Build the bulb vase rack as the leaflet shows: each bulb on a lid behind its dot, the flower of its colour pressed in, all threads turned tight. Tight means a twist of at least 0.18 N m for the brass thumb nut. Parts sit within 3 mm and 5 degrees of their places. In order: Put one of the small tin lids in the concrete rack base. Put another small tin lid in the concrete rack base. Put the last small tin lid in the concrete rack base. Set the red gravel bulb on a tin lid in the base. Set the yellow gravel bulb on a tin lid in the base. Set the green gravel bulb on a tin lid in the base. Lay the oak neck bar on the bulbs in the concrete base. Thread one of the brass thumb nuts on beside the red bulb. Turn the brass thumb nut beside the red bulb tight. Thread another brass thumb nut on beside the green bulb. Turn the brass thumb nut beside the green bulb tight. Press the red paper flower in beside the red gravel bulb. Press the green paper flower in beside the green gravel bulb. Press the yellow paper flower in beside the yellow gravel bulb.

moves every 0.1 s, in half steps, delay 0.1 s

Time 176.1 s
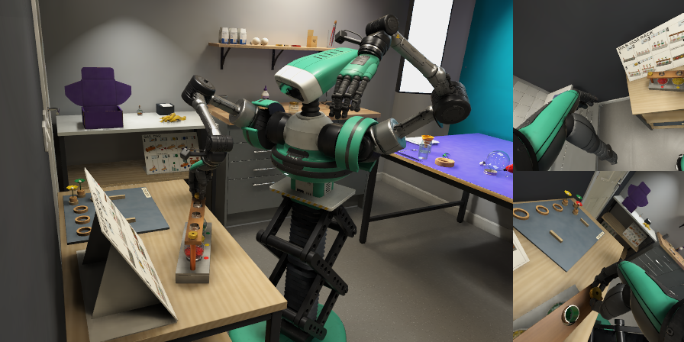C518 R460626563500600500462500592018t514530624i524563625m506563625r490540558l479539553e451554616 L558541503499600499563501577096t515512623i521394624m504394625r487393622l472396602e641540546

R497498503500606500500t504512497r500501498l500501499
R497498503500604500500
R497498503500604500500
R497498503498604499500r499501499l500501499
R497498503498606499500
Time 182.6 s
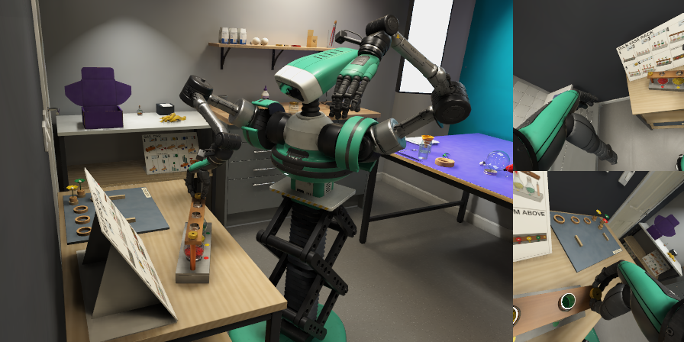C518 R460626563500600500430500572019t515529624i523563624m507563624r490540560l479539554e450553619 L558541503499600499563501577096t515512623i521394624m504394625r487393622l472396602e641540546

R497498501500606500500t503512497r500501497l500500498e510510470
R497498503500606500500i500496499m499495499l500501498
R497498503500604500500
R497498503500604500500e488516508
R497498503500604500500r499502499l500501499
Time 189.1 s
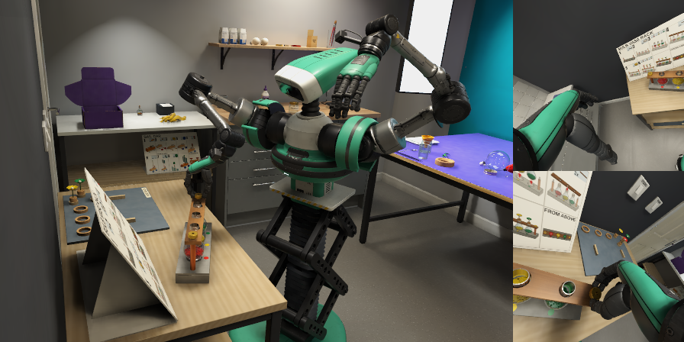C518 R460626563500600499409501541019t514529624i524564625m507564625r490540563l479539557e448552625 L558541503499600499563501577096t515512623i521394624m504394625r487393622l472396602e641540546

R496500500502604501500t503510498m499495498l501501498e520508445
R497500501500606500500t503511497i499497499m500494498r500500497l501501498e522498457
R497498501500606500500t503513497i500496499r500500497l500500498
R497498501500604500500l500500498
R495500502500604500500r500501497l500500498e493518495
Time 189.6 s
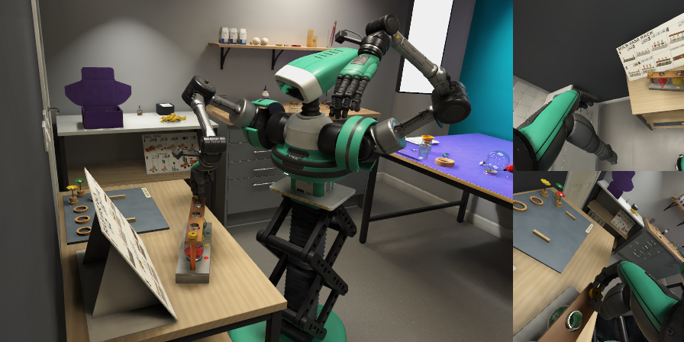C518 R460626563500600500480500598018t514530624i524563625m507563625r490540559l479540554e452555615 L558541503499600499563501577096t515512623i521394624m504394625r487393622l472396602e641539546

R495500502500604500500i499496499l500501498
R497500503500604500500
R497500503500606500500
R497500503500606500500t504512497r499502499l500501499
R497500503498604499500
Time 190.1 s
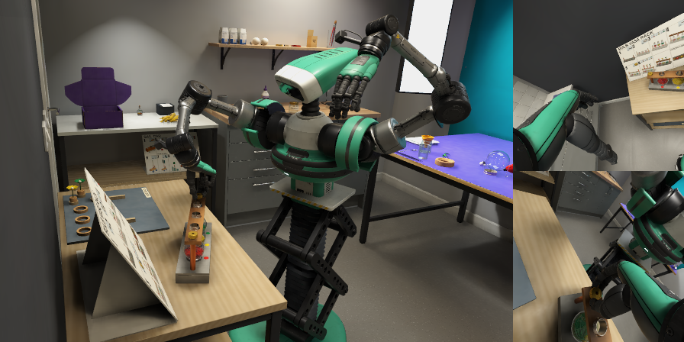C518 R460626563500600501569500573018t514530624i524563625m507563625r490541556l478541551e447558621 L558541503499600499563501577096t515512623i521394624m504394625r487393622l472396602e641540545

R499498504498604499500
R499498504498606499500e468520591
R499500504498606499500
R499500504498604499500e480520602
R499498502500604500500m499493497
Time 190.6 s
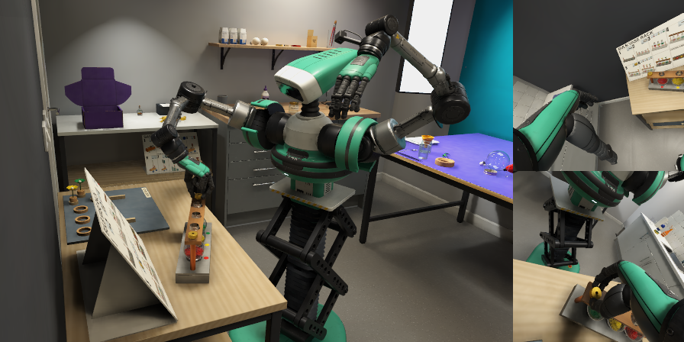C518 R459626563500600501599500486018t515531624i524564625m507564625r490543556l478542551e439561643 L558541503499600499563501577096t515512623i521394624m504394625r487393622l472396602e640540545

R501498503498606499500e496522602
R501498503497604501500e501526600
R501498503497600501500
R502498501497596501500e513498564
R503496499496564499500
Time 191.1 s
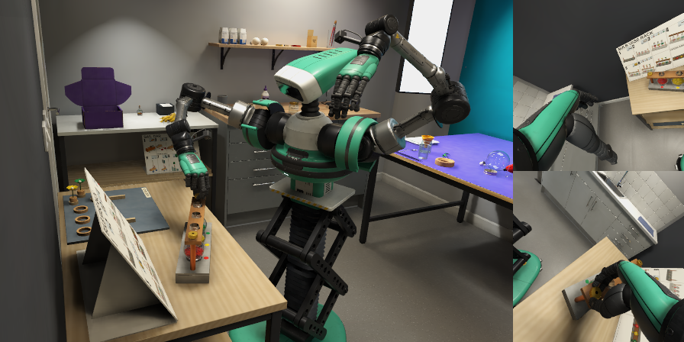C518 R459626563500600501548501412018t516531624i524564625m506563625r490543556l478542551e440564665 L558541503499600499563501577096t515512623i521394624m504394625r487393622l472396602e641540546

R503496499496526499500
hold
hold
Rt502510497i499496499m500495498
R502498501499496502500t501504499i500498499m500498499
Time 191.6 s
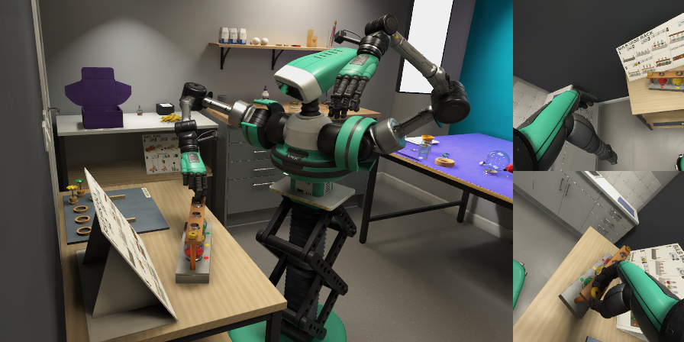C518 R459626563500600500538500408018t516530624i524564625m506563625r490543556l478542551e440564667 L558541503499600499563501577096t515512623i521394624m504394625r487393622l472396602e641540545

R502498501500488500500t499500500i500501500m500501500e495516496
R500500500500474500500t500499500m500501500
R500500500502444501500t500499500i500502500m500502500e485530472
R499500502502414501500t500498500i500503500m500503500
R499502502501400498500t500497500i500504500m500504500
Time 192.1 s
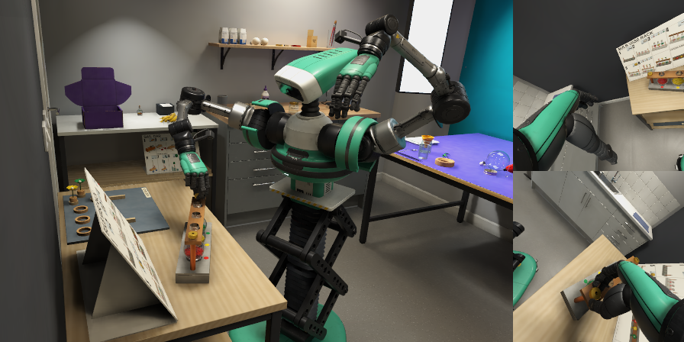C518 R460626563499600501571501430023t515528625i524566625m506566625r490543556l478542551e438570661 L558541503499600499563501577096t515512623i521394624m504394625r487393622l472396602e641540546

R500502500501396498500i500502500
R501500498500396500500t500498500m500501500
R500500500500396500500r500498503l500499501e503494406
R500500500500398500500r500498506l501498505
R498500499502398501500r500499504l500498504e518486408
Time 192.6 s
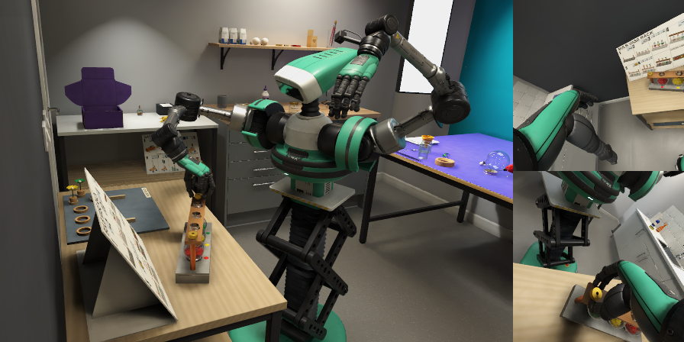C518 R460626563500600499599500517028t515525625i524568625m506568625r490541559l478541553e438570638 L558541503499600499563501577096t515512623i521394624m504394625r487393622l472396602e641540546

R498500499502396501500i500501500m500501500r500500503l500500504
R498500499501396503500r500500502l500499504
R498502499501396503500l501499504e526482435
R498498499501396503500r500500502e535458441
R497498501501396503500r500500502e537444457
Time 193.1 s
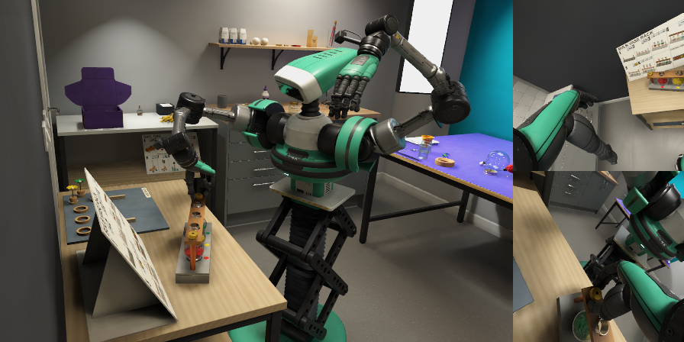C518 R460627563502600499543500590029t515525625i524569625m506569625r490541563l478539559e445565619 L558541503499600499563501577096t515512623i521394624m504394625r487393622l472396602e640540545

R497498501500396504500r500500502e535442471
R497498501500396504500r500500502e528452483
R498498499501398503500
R498500499501398503500e505474515
R500500500499396502500
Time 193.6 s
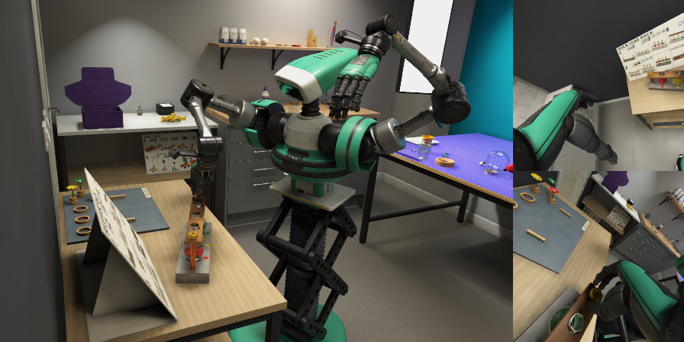C518 R459627563501600500451500587029t515525625i524569625m506569625r490541565l479539559e451555617 L558541503499600499563501577096t515512623i521394624m504394625r487393622l472396602e641540546

R499498502499396502500
R502498501500398500500e489480549
R502498501500398500500
R502500501500398500500
R501500503500398500500
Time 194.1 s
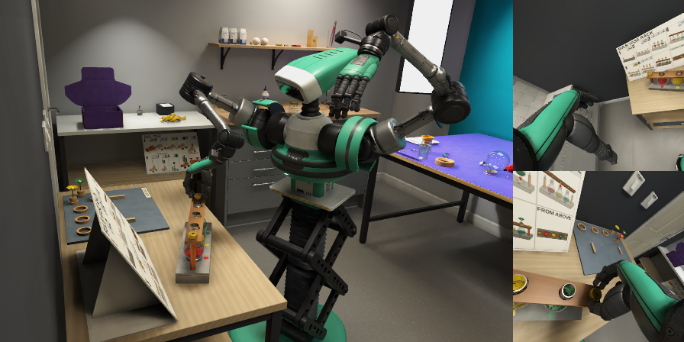C518 R460627563500600500401500510029t515525625i524569625m506569625r490541566l479539559e446551631 L558541503499600499563501577096t515512623i521394624m504394625r487393622l472396602e641540545

R499498502500404500500
R499498502500440500500
R500500500498478499500
R501500498
hold
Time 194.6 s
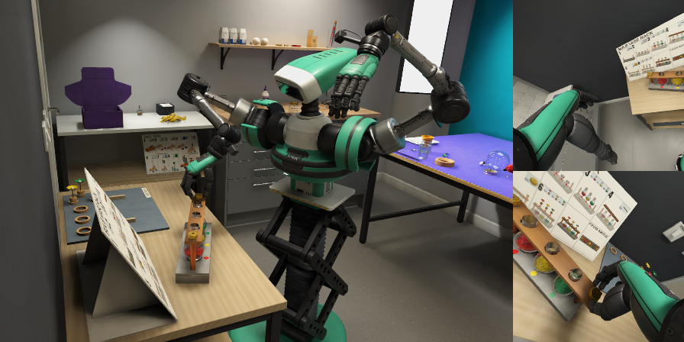C518 R460626563500600500406500465029t515525625i524569625m506569625r490541566l479539559e443554643 L558541503499600499563501577096t515512623i521394624m504394625r487393622l472396602e641540546

Rt500504500i500498500m500497500
R499500502500502500500t500506500i500496500m500495500
R500500500
R500500500500504500500t500501499i500496500m500495500
R500500500500506500500t500500499i500496500
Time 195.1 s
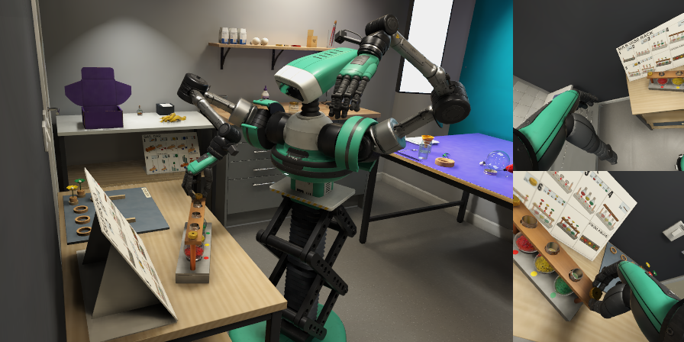C518 R460626563500600500406500466021t515528625i524565625m506564625r490541566l479539559e443554643 L558541503499600499563501577096t515512623i521394624m504394625r487393622l472396602e641540546

R500500500500510500500t500503499i500501500m501500500
R500500500500522500500t500508499i499500500m500499499r500500499l500500499
R500500500500554500500t501513497i499498499m500496498r500500497l501500497
R498500499500586500500t501513497i499496499m500495498
R497500497502600501500t502513497i500495499m500494498r500500497l501501497
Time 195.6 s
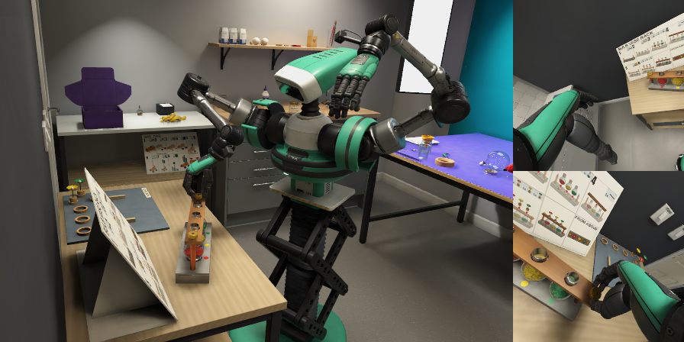C518 R460627563500600499400501504019t514530624i523564625m506564625r490541563l479539557e445553633 L558541503499600499563501577096t515512623i521394624m504394625r487393622l472396602e641540546

R496498499502604501500r500500497l501501497e522504425
R496498500500604500500e528494436
R496500500500604500500t504514496r500501497l500500498e528492447
R496498500500604500500l500500498
R496498500502604501500
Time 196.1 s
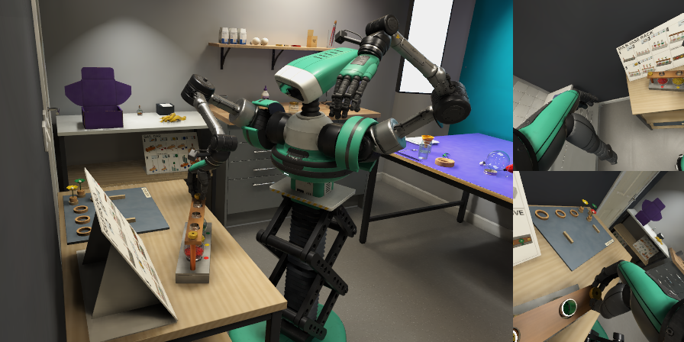C518 R460627563500600499445501584018t514530624i524564625m506563625r490541559l479540553e451553617 L558541503499600499563501577096t515512623i521394624m504394625r487393622l472396602e641540546

R495498502502606501500r500501497l500501498e498522484
R495500502500606500500
R497500503499604502500
R497498503500604500500
R497498503500606500500t504513496i499496498r500501499l500501499
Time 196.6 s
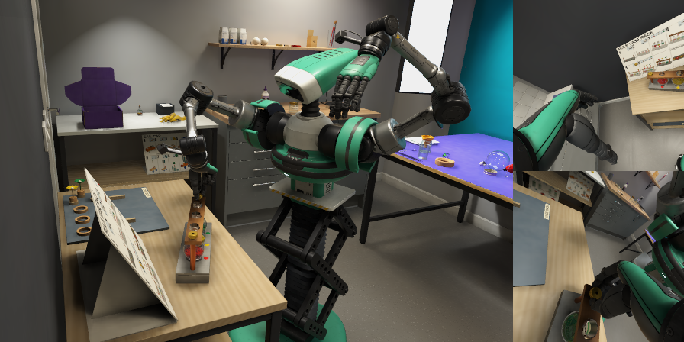C518 R460626563500600500536500593018t515530624i524564625m506563625r490542556l478541551e449559617 L558541503499600499563501577096t515512623i521394624m504394625r487393622l472396602e640540546

R496498505498606499500
R498498506498604499500
R499498504498604499500
R499498504500606500500
R500498504500606500500e479506595
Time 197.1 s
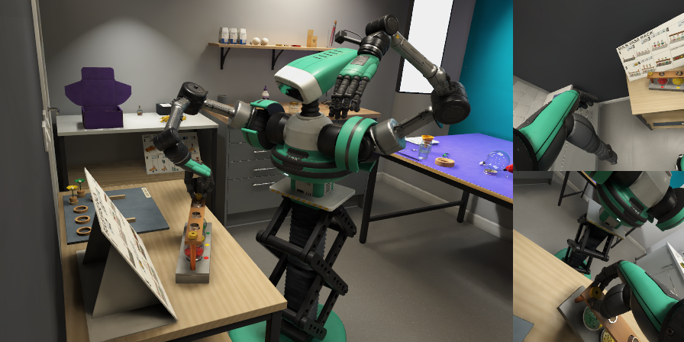C518 R459626563499600500597501524018t516531624i524564625m506564625r490543556l478542550e442560633 L558541503499600499563501577096t515512623i521394624m504394625r487393622l472396602e640540545

R500498504498604499500e482514603
R500498504498604499500e487522607
R501498503498606499500
R501496503497604501500e502522596
R504496501497600501500e505528584
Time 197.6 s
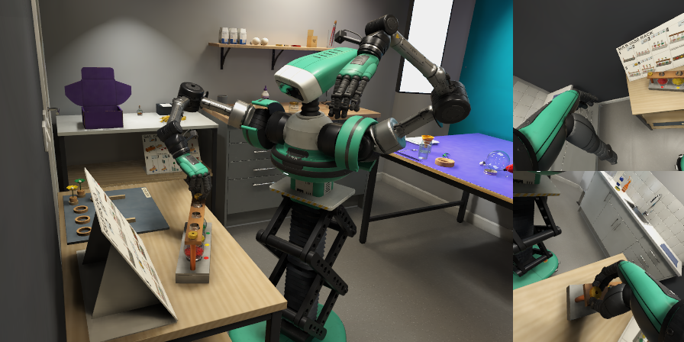C518 R459627563499600501576501435018t516531624i524565625m506564625r490543556l478542550e439564658 L558541503499600499563501577096t515512623i521394624m504394625r487393622l472396602e641540545

R502496501498594499500
R503496499496564499500
R504496500496528500500
hold
R503496499500500500500
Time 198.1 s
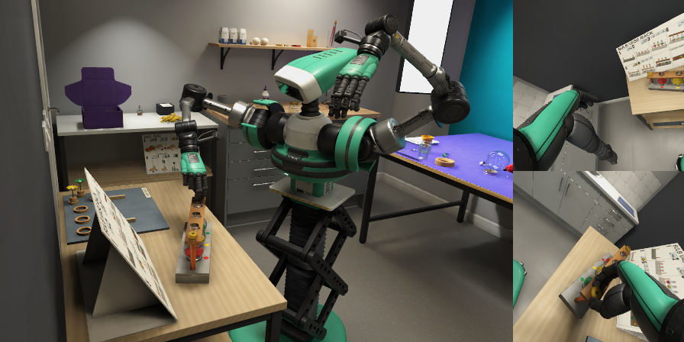C518 R459627563500600500537500407018t516531624i524564625m506563625r490543556l478542550e440566667 L558541503499600499563501577096t515512623i521394624m504394625r487393622l472396602e640540546

hold
Rt501512497m499494497
Rt501510497
R503496499500498500500t501504499i500498500m500498499
R503498499500496500500t501500500i500501500m501501500
R503498499500490500500t500499500i500502500m501502500
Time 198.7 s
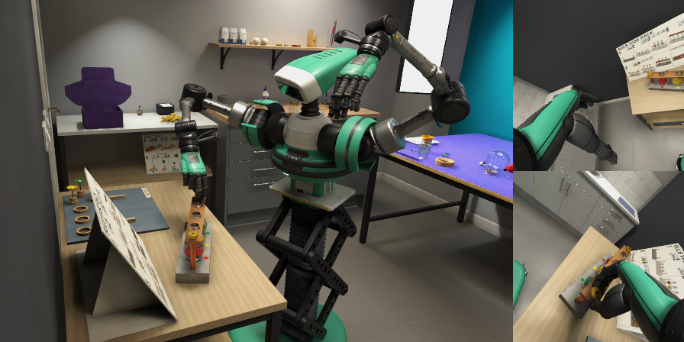C518 R460626563500600500539500408020t516529624i524564625m506563625r490543556l478542550e440566667 L558541503499600499563501577096t515512623i521394624m504394625r487393622l472396602e641540546

R502498501499480502500t500499500i500503500m500502501
R500500500499450502500t500499499i500503500m500503500
R497502501500418500500t500498499e485520453
R497502501501402498500i500499500
R498500499501398498500t500498500i500499500m500502500r500499502l500499501
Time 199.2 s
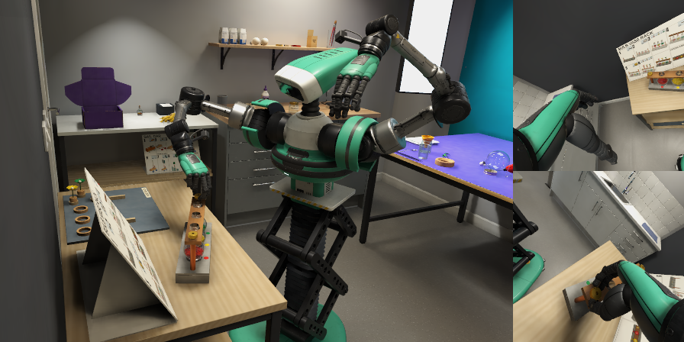C518 R459626563500600500581500441026t516526624i524567625m506567625r490543556l478542550e437569657 L558541503499600499563501577096t515512623i521394624m504394625r487393622l472396602e641540546

R501500498500396500500i500500501r500497503l501498505
R500500500502396501500t499499501i500502501r500498506l500499504
R500500500502396501500r500499504l501498504
R500500500502396501500l500499504e516490407
R498500499502396501500r500500502l501499504
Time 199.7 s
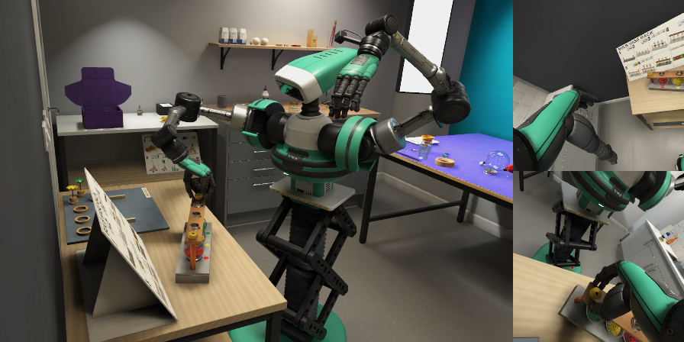C518 R460627563500600499595500532028t515525625i524568626m506569625r490540561l479539556e439569633 L558541503499600499563501577096t515512623i521394624m504394625r487393622l472396602e641540545

R498500499502396501500l500501503
R499500502501398503500r500500502l500500502e524486434
R499500502501398503500r500500502l500500501e532464442
R498498499501396503500r500500502e538444453
R498498499501396503500r500500502e534448470
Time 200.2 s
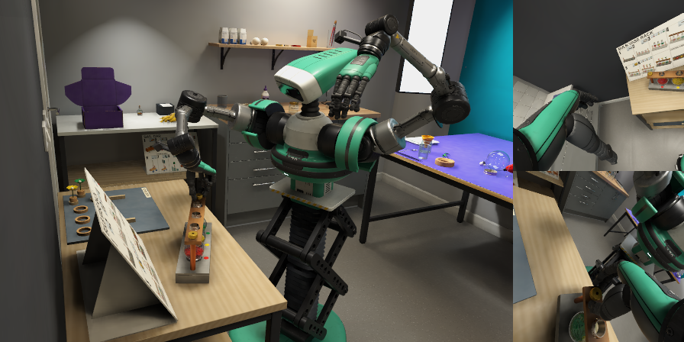C518 R460627563502600499529500596029t515525625i524569626m506569625r490540564l478539559e447563618 L558541503499600499563501577096t515512623i521394624m504394625r487393622l472396602e641540546

R497498501500396504500e529452482
R497500501501396503500e523454496
R497498501501396503500
R499498502499396502500
R500498500499398502500
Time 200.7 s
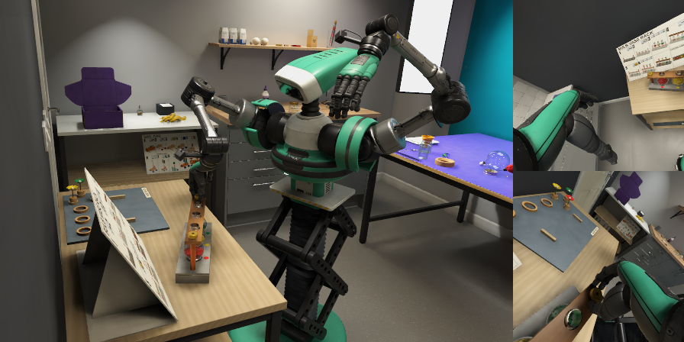C518 R459627563500600500438500579028t515525625i524569626m506569625r490540566l478539559e451553618 L558541503499600499563501577096t515512623i521394624m504394625r487393622l472396602e641540546

R500500500500398500500e491480544
R500500500500398500500
R502498501500396500500
R502500501500398500500
R502500501500400500500
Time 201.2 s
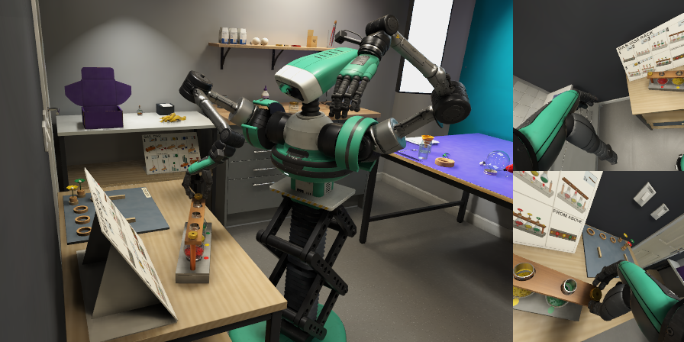C518 R460627563500600500400500495028t515525625i524569626m506569625r490540566l478539559e446551634 L558541503499600499563501577096t515512623i521394624m504394625r487393622l472396602e641540545

R502498501500432500500
R501498503498472499500
R500500500
hold
hold
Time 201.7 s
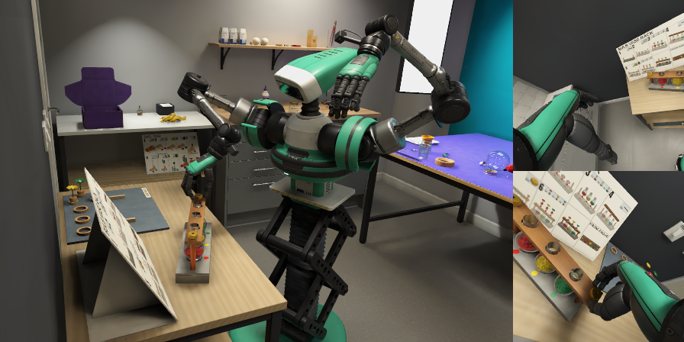C518 R460627563500600500406500465028t515525625i524569626m506569625r490540566l478539559e443553643 L558541503499600499563501577096t515512623i521394624m504394625r487393622l472396602e641540545

hold
hold
R497500503
hold
hold
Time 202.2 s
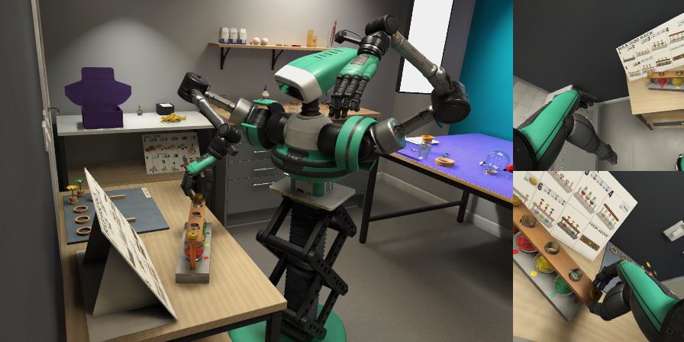C518 R459627563500600500406500465028t515525625i524569626m506569625r490540566l478539559e443553643 L558541503499600499563501577096t515512623i521394624m504394625r487393622l472396602e641540546

hold
Rt500505500i500495500m500496500
R500498500500502500500t500506500i500494500m500495500
R500498500500504500500t500506500i500494500
R500500500500506500500t500502499i500499499m500500499
R500500500500510500500t501507498i499497499m500499499r500500499l500500499
R500500500500520500500t501511496i499495498m500497498r500500497l501500497
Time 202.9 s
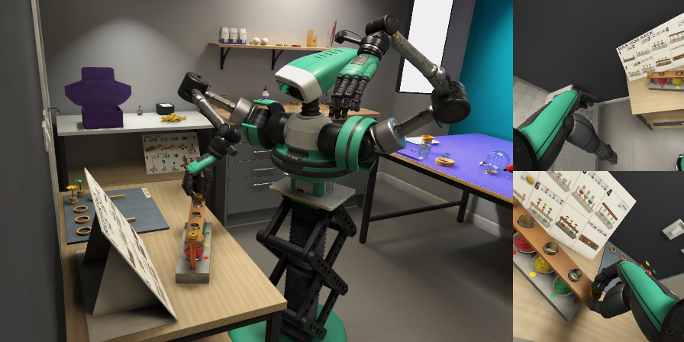C518 R459627563500600500405500469021t515528625i524564625m506564625r490540566l478539559e443553642 L558541503499600499563501577096t515512623i521394624m504394625r487393622l472396602e641540546

R498500499500552500500t501513496i499494498m500496499
R498500499500586500500i499494498m500496499r500500497l501501497
R498498499502602501500t502513497r500500497l501501497
R496498499502604501500t503513497
R496498500502604501500r500500497l500500498e519510437
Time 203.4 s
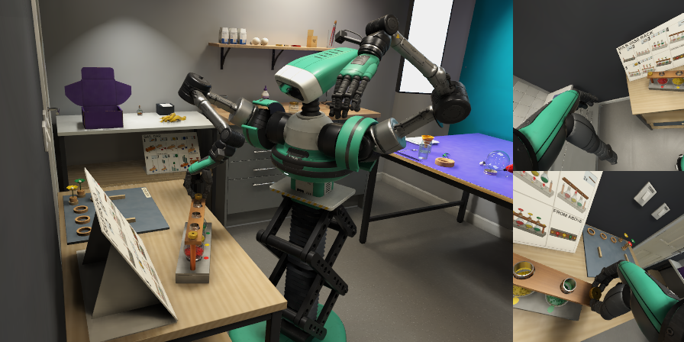C518 R460627563501600500405501532019t513529624i524563625m506563624r491540561l479540555e447553625 L558541503499600499563501577096t515512623i521394624m504394625r487393622l472396602e641540546

R497498501502604501500t504513497l500500498e524500445
R496498500499604502500r499501497l500500498e523494460
R496498500499606502500
R495498502500606500500
R495500502500604500500t505513497r500501499l500501499e494518493
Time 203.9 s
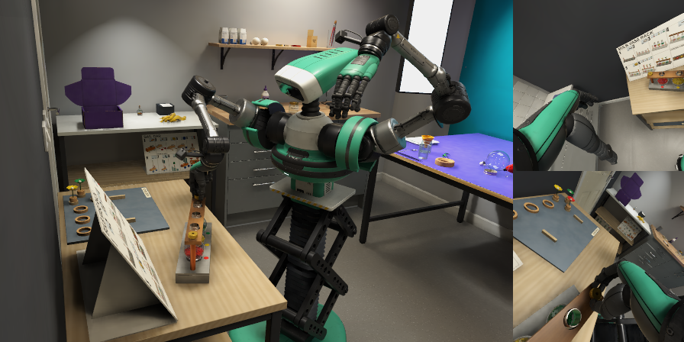C518 R460627563500600500471500596018t513529624i524563625m506563624r490541557l479540552e451555615 L558541503499600499563501577096t515512623i521394624m504394625r487393622l472396602e641540546

R495498502500604500500
R497498503500604500500
R496500505498606499500r500501499l500501499
R496500505498606499500
R496498505500604500500
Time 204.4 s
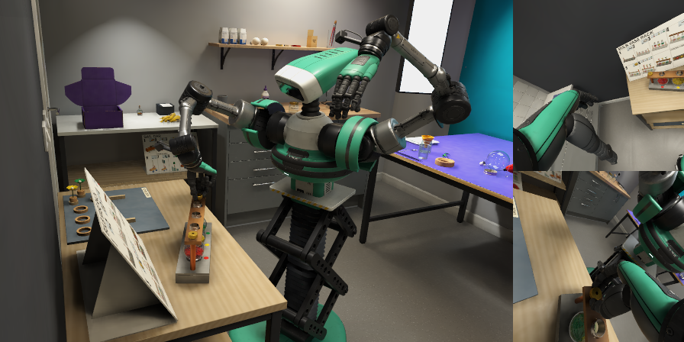C518 R460627563500600500561500579018t514530624i524563625m506563624r490542556l478541551e446559622 L558541503499600499563501577096t515512623i521394624m504394625r487393622l472396602e641540545

R496498505500604500500m500495498r500501500
R499500504498606499500e469518587
R499498504498606499500
R498498506498604499500e482514603
R499498504498604499500e488520605
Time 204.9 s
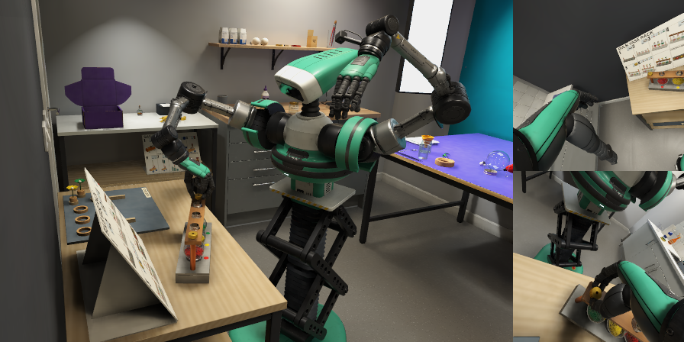C518 R459627563499600501600501496018t515531624i524564625m506564624r490543556l478542551e440561643 L558541503499600499563501577096t515512623i521394624m504394625r487393622l472396602e640540546

R501498503498606499500e494526605
R501498503497606501500e502526598
R499498502497600501500
R500496500497594501500
R501496498496564499500t504510497i499493498m499492497
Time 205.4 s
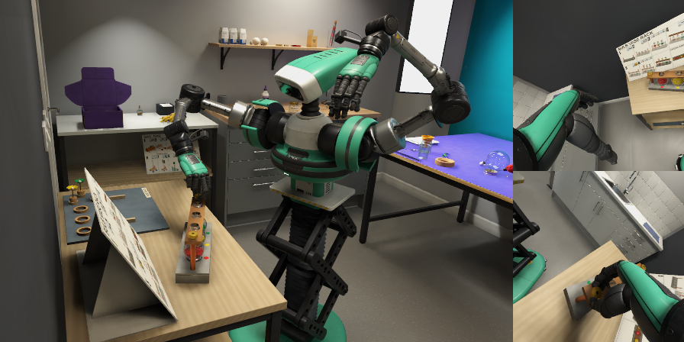C518 R459627563500600501556501417018t515532624i524564625m507565625r490543556l478542551e440564665 L558541503499600499563501577096t515512623i521394624m504394625r487393622l472396602e641540545

R501496498496528499500
hold
hold
R500498500499498502500t505510497i498496499m500494498
R499498502499496502500t502504499i499498500m500498499
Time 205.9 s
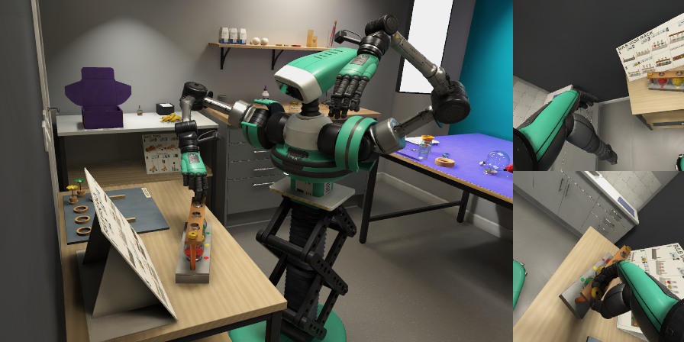C518 R460627563501600500538500408018t514530624i525562625m506564624r490543556l478542551e440564667 L558541503499600499563501577096t515512623i521394624m504394625r487393622l472396602e641540545

R497498501500490500500t500499500i500501500m500501500
R498500499500478500500m500501500e493516491
R498500499502446501500t500498500i500501500m500502500e485528472
R499502502502414501500t500498500i500502500m500503500
R499502502501398498500t500496500i500503500m500504500
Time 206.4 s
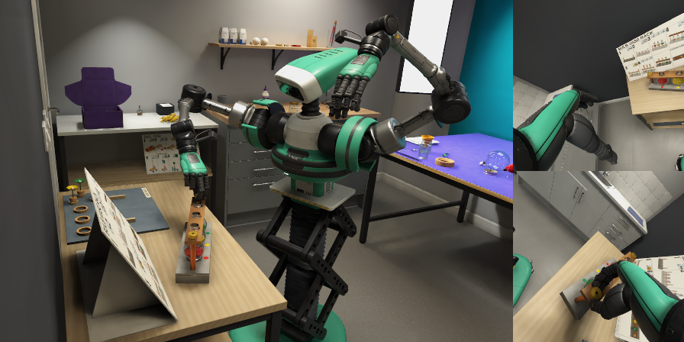C518 R459626563499600500564501423022t514528624i525565625m506566625r490543556l478542551e438568661 L558541503499600499563501577096t515512623i521394624m504394625r487393622l472396602e641539546

R500500500501394498500
R500500500501394498500m500501500
R500500500500394500500i500501500r500500503l500499501
R500500500500394500500t501499500i499501500r500499504l501498505e510492400
R501500498502394501500r500498507l500498504
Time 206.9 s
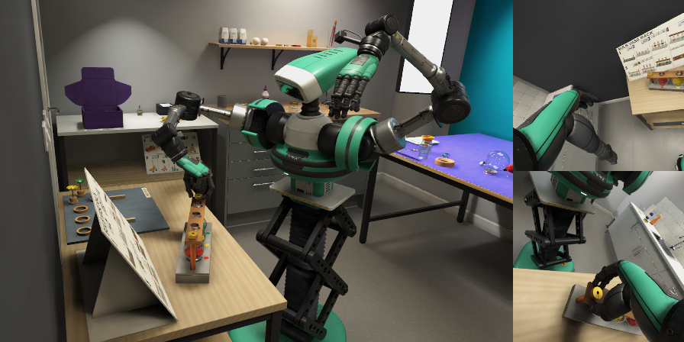C518 R459627564500600499600500509029t514525624i525568625m506569625r490543558l478541551e438569637 L558541503499600499563501577096t515512623i521394624m504394625r487393622l472396602e641540546

R500500500502394501500l501498504e523486410
R500500500501394503500r499500503l500499505
R498500499501394503500r500500502
R498500499501394503500r500500502e532466446
R500500500501394503500e539440457
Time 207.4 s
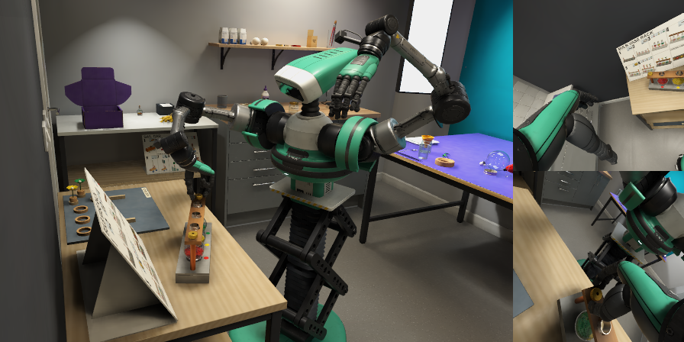C518 R459627563502600499549500587030t515524624i524569625m506569625r490541564l478539559e445565619 L558541503499600499563501577096t515512623i521394624m504394625r487393622l472396602e640540546

R500498500501394503500r500499501e534446470
R500498500501394503500r500499501e529448488
R499500502499394502500e521454502
R497498501499394502500
R498498499499394502500
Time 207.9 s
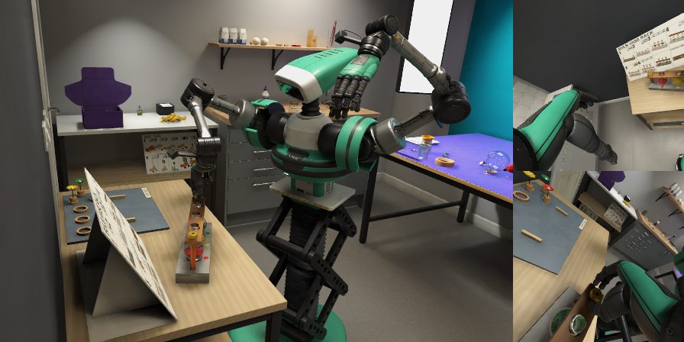C518 R459627563501600500455500589030t515524624i524569625m506569625r490540566l478539559e451553618 L558541503499600499563501577096t515512623i521394624m504394625r487393622l472396602e641540545

R500500500500394500500
R502500501500396500500e487482553
R502498501500396500500
R502500501499402502500e475504572
R502500501499438502500
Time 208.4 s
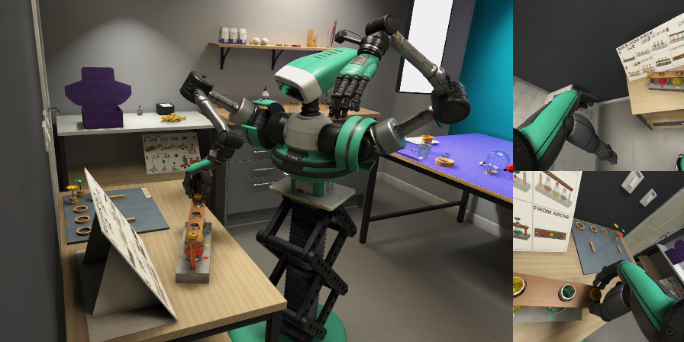C518 R459627563500600500401500513030t515524624i524569625m506569625r490540566l478539559e446551632 L558541503499600499563501577096t515512623i521394624m504394625r487393622l472396602e641540546

R502498501500478500500
hold
R501500498500500500500
hold
hold
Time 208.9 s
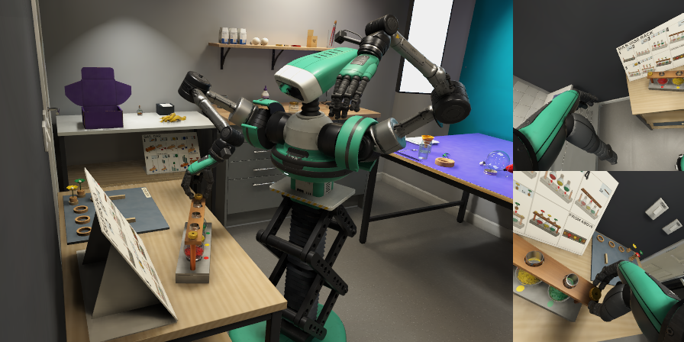C518 R459627563500600500400500494030t515524624i524569625m506569625r490540566l478539559e445551635 L558541503499600499563501577096t515512623i521394624m504394625r487393622l472396602e641539545

hold
R501500498
hold
hold
hold
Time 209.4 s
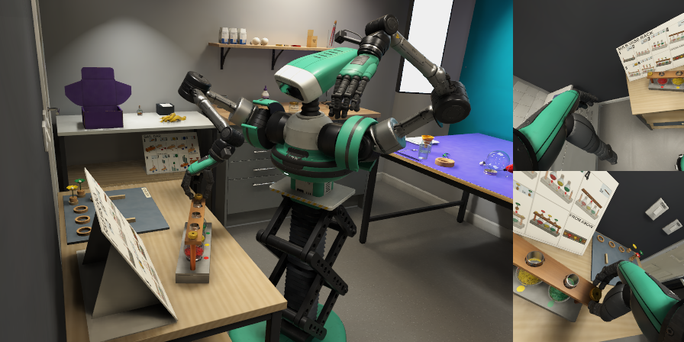C518 R460627563500600500400500494030t515524624i524569625m506569625r490540566l478539559e445551634 L558541503499600499563501577096t515512623i521394624m504394625r487393622l472396602e641539546

hold
Rt500503500i500497500m500498500
Rt500505500i500495500m500496500
R500498500500502500500i500495500
Rt500504500i500495500m500496500
R500500500500504500500t500499500i500496500m500496500
R500500500500506500500m500496501
